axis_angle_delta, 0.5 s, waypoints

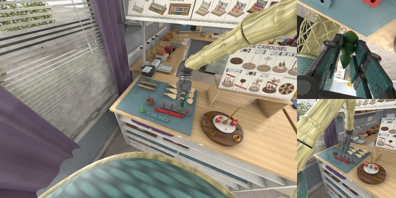R 608 1 158, -61 -16 -77, 25 -97 0, 23. Camera 124 30 660, 64 26 -72, 38 -93 0

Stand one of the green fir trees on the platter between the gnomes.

position: 5.0 -19.0 1.4; rotation: -0.03 0.00 1.00 14.5; gripper: 1.0
